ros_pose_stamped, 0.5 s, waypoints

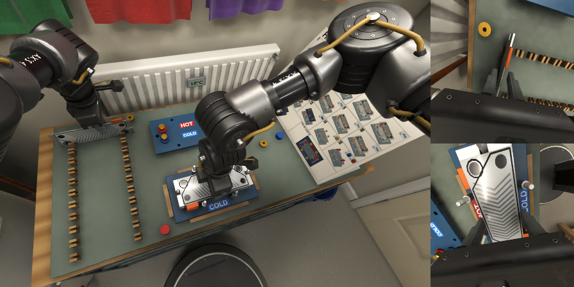R 419 -35 80, 1 0 -100, -100 1 -1, 75. L 679 226 87, 0 0 -100, -100 1 0, 22. Base. Camera 267 73 638, 42 -25 -87, -32 -94 12
right_pose: {position: {x: 0.4190, y: -0.0347, z: 0.0796}, orientation: {x: -0.705, y: 0.709, z: -0.002, w: 0.002}}
right_gripper: {position: 0.0752}
left_pose: {position: {x: 0.6793, y: 0.2262, z: 0.0872}, orientation: {x: 0.705, y: -0.709, z: 0.001, w: 0.001}}
left_gripper: {position: 0.0222}
base: {forward: 0.0000, left: 0.0000, turn_left: 0.000}

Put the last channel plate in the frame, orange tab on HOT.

right_pose: {position: {x: 0.4192, y: -0.0347, z: 0.0788}, orientation: {x: -0.705, y: 0.709, z: 0.000, w: 0.000}}
right_gripper: {position: 0.0882}
left_pose: {position: {x: 0.6795, y: 0.2265, z: 0.0869}, orientation: {x: 0.705, y: -0.709, z: 0.001, w: 0.000}}
left_gripper: {position: 0.0002}
base: {forward: 0.0001, left: 0.0000, turn_left: 0.000}
